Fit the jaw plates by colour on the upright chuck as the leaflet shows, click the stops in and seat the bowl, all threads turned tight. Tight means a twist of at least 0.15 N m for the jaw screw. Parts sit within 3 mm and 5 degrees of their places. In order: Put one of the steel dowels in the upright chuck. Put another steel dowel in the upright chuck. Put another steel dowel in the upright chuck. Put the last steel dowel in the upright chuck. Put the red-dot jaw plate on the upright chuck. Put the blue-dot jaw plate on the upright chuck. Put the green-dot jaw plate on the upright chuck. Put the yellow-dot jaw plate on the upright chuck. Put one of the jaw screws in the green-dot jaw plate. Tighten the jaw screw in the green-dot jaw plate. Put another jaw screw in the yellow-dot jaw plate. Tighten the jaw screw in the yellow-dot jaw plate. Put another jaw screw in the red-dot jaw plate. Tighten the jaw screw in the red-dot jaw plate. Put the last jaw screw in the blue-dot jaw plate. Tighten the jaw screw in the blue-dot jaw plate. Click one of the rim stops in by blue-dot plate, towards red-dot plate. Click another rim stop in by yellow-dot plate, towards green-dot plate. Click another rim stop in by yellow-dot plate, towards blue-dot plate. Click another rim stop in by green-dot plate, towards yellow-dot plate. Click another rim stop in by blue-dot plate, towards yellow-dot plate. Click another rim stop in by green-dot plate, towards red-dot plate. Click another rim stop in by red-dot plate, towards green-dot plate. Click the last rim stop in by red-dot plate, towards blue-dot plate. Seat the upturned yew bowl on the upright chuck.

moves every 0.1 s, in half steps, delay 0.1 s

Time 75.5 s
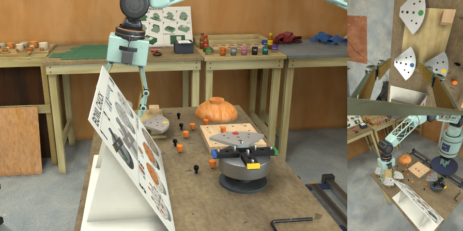C520 R456606558483599499598517509105e585498574

R494530499
R494536499
R495528498
R496518500
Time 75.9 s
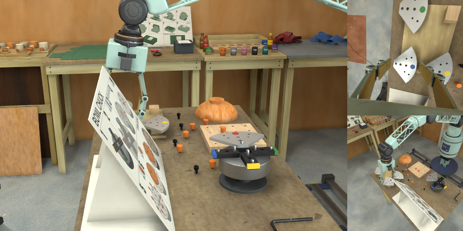C520 R455611558483599499598517509105e584502574

R496516500
R500510500
R500506500499500502460
R500504500499500502460
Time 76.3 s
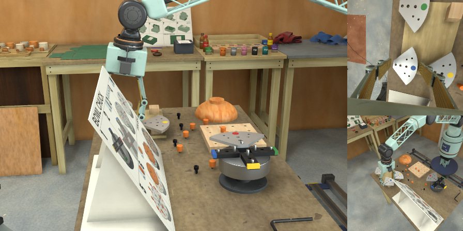C520 R455614558483599499598517509105e583504574

R500500500500500500460
R500500500500500500460
R500500500500500500460
R500500500500500500490
